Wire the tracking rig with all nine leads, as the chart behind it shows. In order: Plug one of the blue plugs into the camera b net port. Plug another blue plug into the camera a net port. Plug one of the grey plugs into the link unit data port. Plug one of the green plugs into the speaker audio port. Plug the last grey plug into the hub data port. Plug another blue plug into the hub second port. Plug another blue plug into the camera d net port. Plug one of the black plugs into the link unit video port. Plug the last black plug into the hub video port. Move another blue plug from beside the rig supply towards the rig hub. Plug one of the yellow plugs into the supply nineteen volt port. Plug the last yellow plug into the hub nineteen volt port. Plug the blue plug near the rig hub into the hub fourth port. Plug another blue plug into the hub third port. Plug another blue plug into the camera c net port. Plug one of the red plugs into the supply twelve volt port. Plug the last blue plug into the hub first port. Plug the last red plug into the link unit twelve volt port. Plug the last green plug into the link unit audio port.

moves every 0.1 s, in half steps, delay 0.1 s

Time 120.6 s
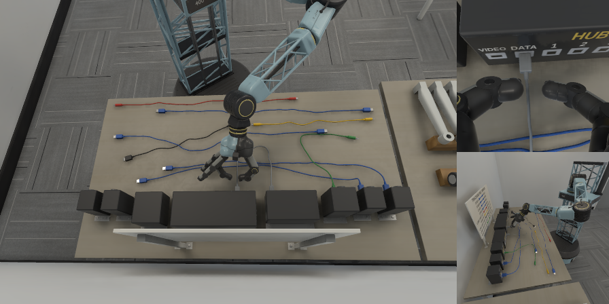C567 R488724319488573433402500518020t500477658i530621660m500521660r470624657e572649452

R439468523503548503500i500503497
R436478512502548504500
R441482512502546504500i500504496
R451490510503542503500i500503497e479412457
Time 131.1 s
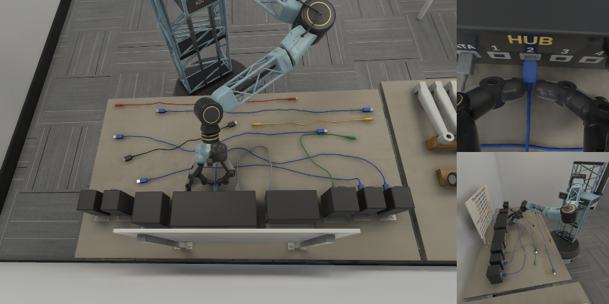C567 R469732313500573432400501500008t500480659i530594676m500511662r470595676e558665433

R499502483500508500500e500496497
R498502482500510500500e501494499
R498502482500510500500e501490496
R498504482500510500500
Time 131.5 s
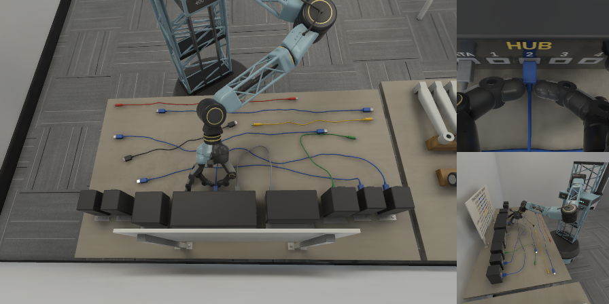C567 R470732311496574432400501506009t500480659i530594676m500511662r470595676e558664433

R496504483500510500500
R496506483500508500500
R497506489500502500500
R497504497500498500500
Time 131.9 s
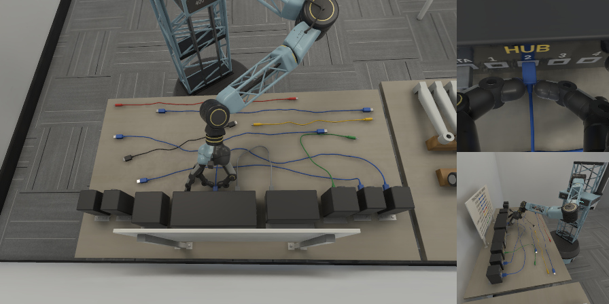C567 R470732311493573432401501511009t500479659i530594676m500512662r470595676e559662433

R496504499500498500500
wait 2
R499504499t500511495m500484491
Rt500501499m500498499
Rt500499500m500501500
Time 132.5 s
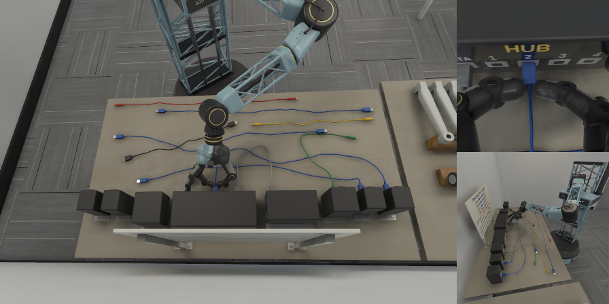C567 R469732311494573432400501509009t500479659i530594676m500511662r470595676e559662433

Rt500499500
Rt500499500m500502500
Rt500498500
R499500499t500495500i500504498m500505500r500504498
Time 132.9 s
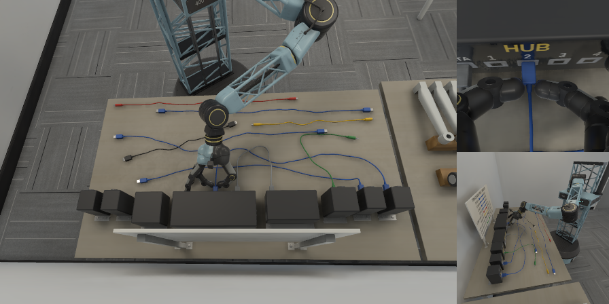C567 R469732311494573432400501509011t500478659i530594676m500512662r470595676e559662433

Rt500493500i500514493m500509499r500515492
Ri500522488r500517491
Rt500499499i500520488m500505499r500516490
Rt500502499i500514490m500501499r500514490
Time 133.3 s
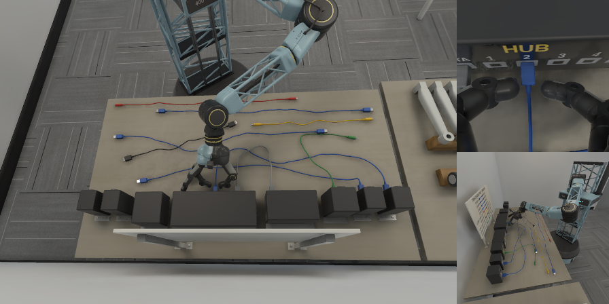C567 R469732311494573432400501510025t500472659i530611667m500520661r470610668e559662433

Rt500504500i500510492r500512491
R500496508t500504500r500509493
R500484524
R491468543500506500500t500502500i500502498r500502498e518482522
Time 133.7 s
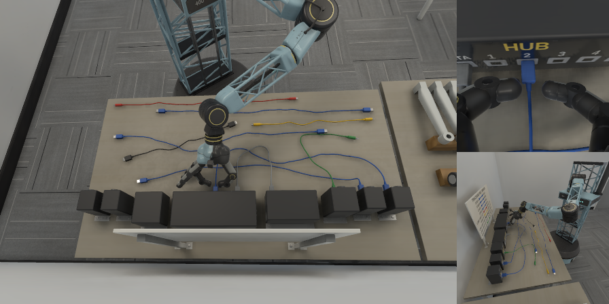C567 R469731312494573432400501509022t500476658i530623658m500521660r470623658e559662433

R475450564500518500500e527464530
R453446571501528501500e528452525
R423458563503536503500e514450502
R401472554502544504500e501454484
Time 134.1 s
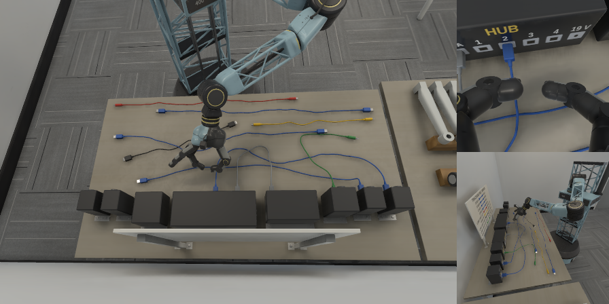C567 R461721325484573434403500524021t500477658i530624657m500521660r470624657e565655439

R398478551502548504500e497444476
R401484551503548503500e492438466
R402494550504548504500e485440460
R404506548504550504500e476438452
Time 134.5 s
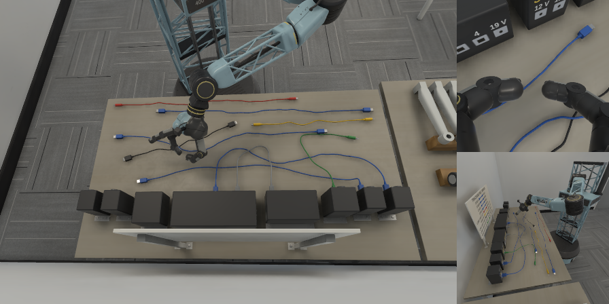C567 R436717338459574447420498559020t500477658i530624657m500521660r470624657e563641432

R404512548503552505500e465434443
R404514548504552504500e453422429
R404516548504552504500
R408514546503550503500e426412418
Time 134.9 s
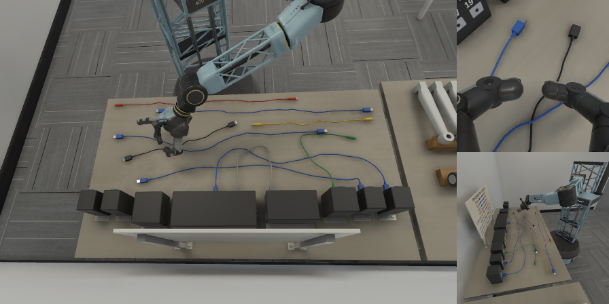C567 R418720348443574465444495582020t500477658i530624657m500521660r470624657e557631422

R416510540503544503500e426430426
R420510539504540501500e433470437
R413516541504540501500e442522445
R402522547504542501500
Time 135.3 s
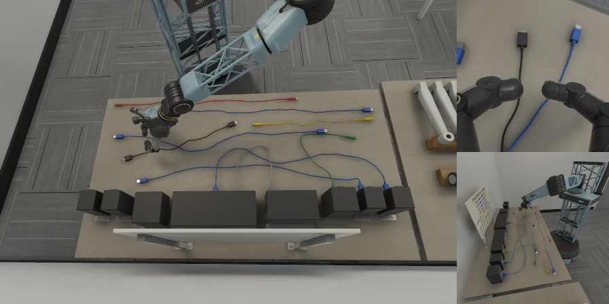C567 R399723357434574487473493596020t500477658i530624657m500521660r470624657e542618406

R404526548504540501500
R412524545501534501500e441572458
R434518535501524501500e454554470
R456512522500514500500e469532481
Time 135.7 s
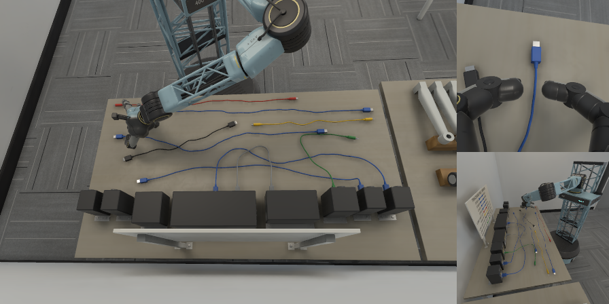C567 R379728368433574507500491600020t500477658i530624657m500521660r470624657e529631395

R479506511e482512490
Re493500496
R500500500
hold
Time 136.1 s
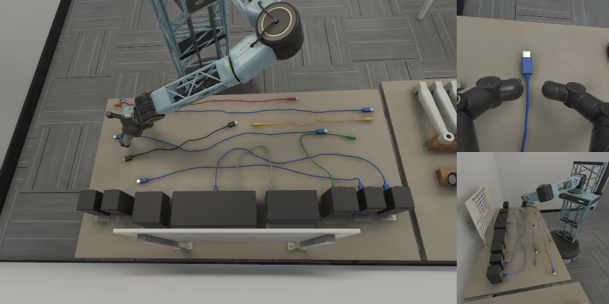C567 R375729370433574509504491600020t500477658i530624657m500521660r470624657e525635392

hold
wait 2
R500498497
hold
R500500500
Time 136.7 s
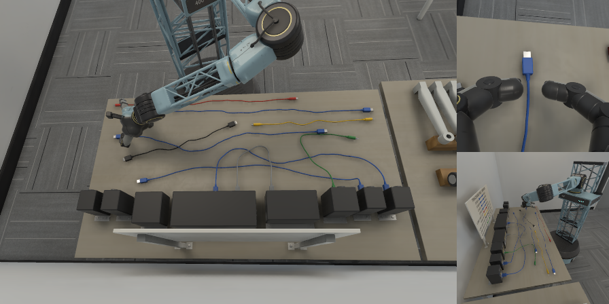C567 R375729369433574509504491600020t500477658i530624657m500521660r470624657e525635392

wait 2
R494506500
R489516501
R479530500
R473538500501500501500
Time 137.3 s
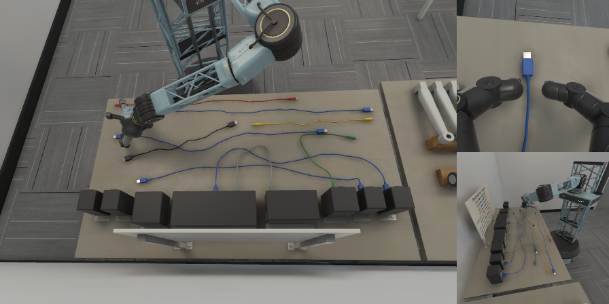C567 R374731370433574509504491600020t500477658i530624657m500521660r470624657e523636392

R477538501
R487534499
R494524500
R499516501
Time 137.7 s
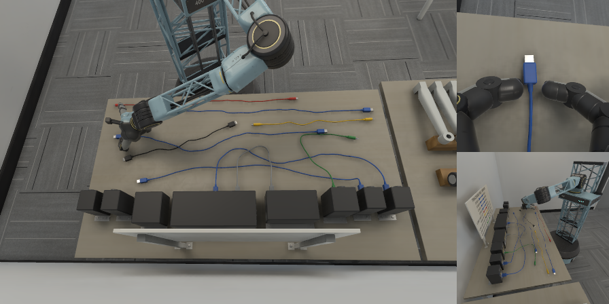C567 R369739370433573510504490599020t500477658i530624657m500521660r470624657e518641389

R500508500
hold
Rt500503500m500497500
Rt500504501m500495500
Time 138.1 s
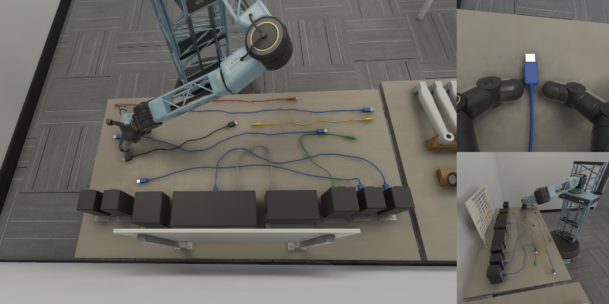C567 R369740369433573510504490599020t500477657i530624657m500521660r470625656e518642389

hold
Rt500504500m500495500r500499501
Rm500495500
Rt500503500m500495500
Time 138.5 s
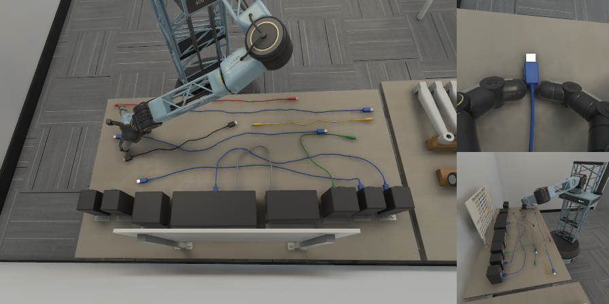C567 R369741369433574510504490599010t500481657i530624657m500515660r470626656e517642389

Rt500501500i500500501m500496498r500498502
Rt500506496i500496504m500487492r500494505
Rt500512493i500493506m500479486r500493506
Rt500514492i500493506m500477484r500493506
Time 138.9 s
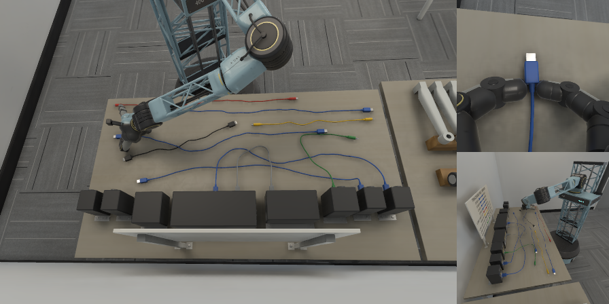C567 R369741369433574510504490599010t500481657i530623659m500514660r470625657e518642389

Rt500515492i500492506m500476484r500493506
Ri500492506r500493506
Ri500492506r500493506
R500504500i500492505r500493506
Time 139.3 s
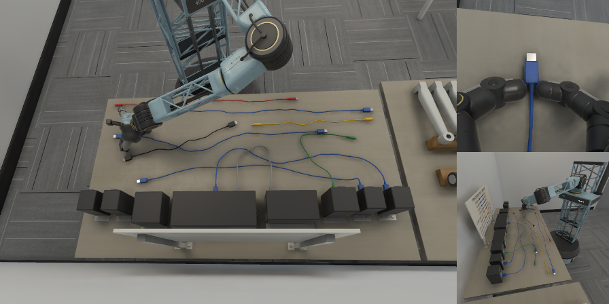C567 R369740370433573511504489599009t500481658i530612667m500514660r470624658e518642389

Ri500492505
Ri500492505r500492506
Ri500492505
hold
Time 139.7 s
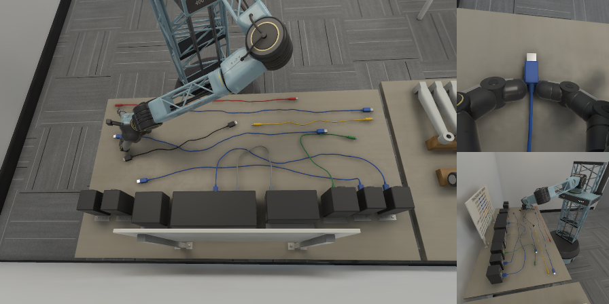C567 R369740370433573511504489599009t500481658i530604672m500514660r470622659e518642389

hold
R500500500
R500496500t500516491r500492506e504496501
R500492500e504494501
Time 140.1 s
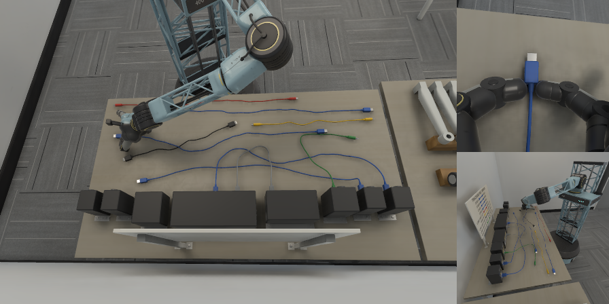C567 R369740370433574511504489599009t500481658i530599675m500513660r470621660e518642389

R499486499t500516490r500492506e503488500
R498474496497498500500r500492506e501478499
R497466495497496500500t500515490m500478486r500492505
R494468489497488500500t500511493i500498500m500483491r500492505
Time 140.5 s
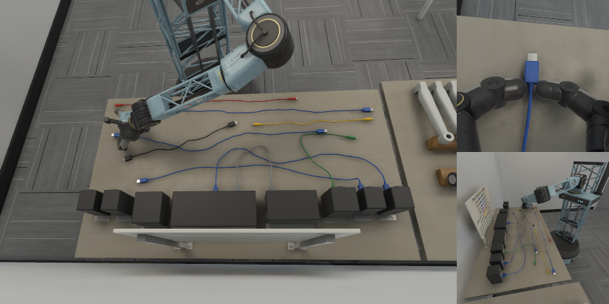C567 R369736369433574509503490599009t500481659i530599675m500513660r470612667e518640389

R491474484497480500500t500508495i500498501m500489494r500492505
R489474482499476499500m500488493r500492505e481440488
R488474484500476500500t500511493i500497501m500484491r500492504e491468495
R489480482499474501500t500512492i500499500m500482489r500491504
